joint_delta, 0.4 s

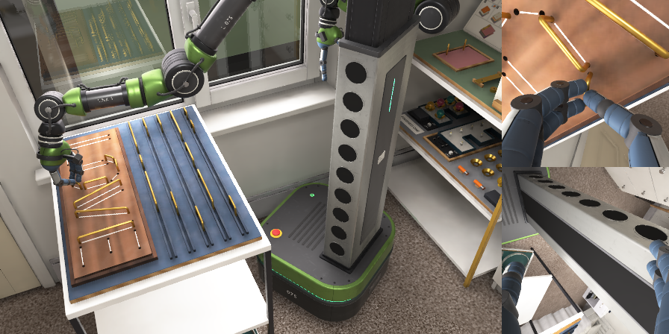R joints 0 -51 143 -160 92 3, 67 -144 910, -65 27 -71, -76 -20 62, 126, tips 0 -75 146, 12 74 147, -12 74 147. L joints 52 35 56 -23 -74 -125, 434 710 850, 5 -20 -98, -25 95 -20, 0, tips 0 7 144, 12 -7 146, -12 -7 146. Torso joints 661. Base. Camera -614 1145 1754, 49 -56 -67, -78 -62 -5

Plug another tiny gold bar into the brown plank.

R505500500500501495500 L460336783494485365520t500513501i500488501m500488501 B500500500
